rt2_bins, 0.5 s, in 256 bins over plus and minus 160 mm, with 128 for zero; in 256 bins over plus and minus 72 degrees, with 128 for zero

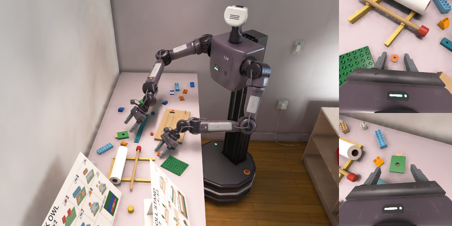R 707 -158 71, 71 -6 -70, -11 -99 -3, 85. L 639 94 16, 73 -5 -68, -7 -100 0, 50. Base. Camera 1196 1118 1177, -42 -68 -60, -85 53 -1

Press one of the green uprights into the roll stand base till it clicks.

0 152 122 95 126 130 110 58 128 128 127 128 128 128 140 128 128 128
